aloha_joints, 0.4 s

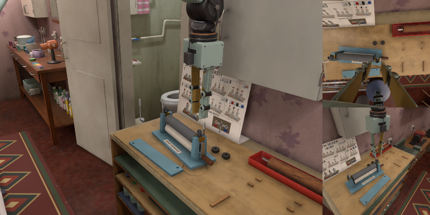R joints 4 33 102 0 45 10, 790 -47 229, 1 0 -100, -24 -97 -1, 38. Torso joints 164. Base. Camera 151 -632 591, 58 72 -38, 78 -62 0
[0.064, 0.574, 1.772, 0.004, 0.786, 0.179, 0.22, 0.164, 0.000, 0.000, 0.000]

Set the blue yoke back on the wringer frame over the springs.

[0.001, 0.563, 1.874, 0.003, 0.707, 0.672, 0.22, 0.164, 0.000, 0.000, 0.000]
